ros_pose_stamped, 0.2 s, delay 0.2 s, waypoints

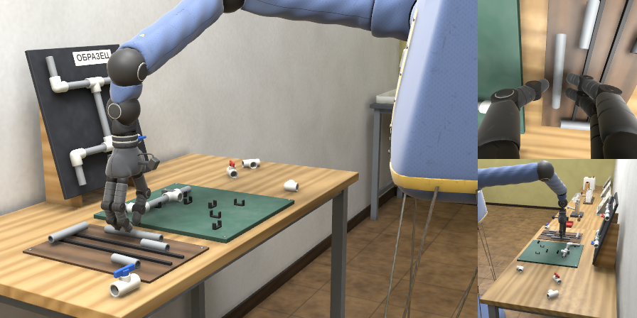R 773 67 44, 0 0 -100, 20 98 0, 31, tips 0 -27 177, 15 26 178, -15 26 178. Base. Camera 130 1412 514, 26 -94 -22, -96 -26 -1
pose: {position: {x: 0.7734, y: 0.0665, z: 0.0444}, orientation: {x: -0.103, y: -0.995, z: 0.001, w: 0.001}}
gripper: {position: 0.0306}
thumb: {thumb_x: 0.0000, thumb_y: -0.0273, thumb_z: 0.1766}
index: {index_x: 0.0152, index_y: 0.0259, index_z: 0.1785}
middle: {middle_x: -0.0152, middle_y: 0.0257, middle_z: 0.1782}
base: {forward: 0.0000, left: 0.0000, turn_left: 0.000}

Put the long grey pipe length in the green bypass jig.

pose: {position: {x: 0.7730, y: 0.0679, z: 0.0229}, orientation: {x: -0.105, y: -0.995, z: 0.000, w: 0.002}}
gripper: {position: 0.0308}
thumb: {thumb_x: 0.0000, thumb_y: -0.0274, thumb_z: 0.1766}
index: {index_x: 0.0152, index_y: 0.0251, index_z: 0.1785}
middle: {middle_x: -0.0152, middle_y: 0.0258, middle_z: 0.1781}
base: {forward: 0.0000, left: 0.0000, turn_left: 0.001}
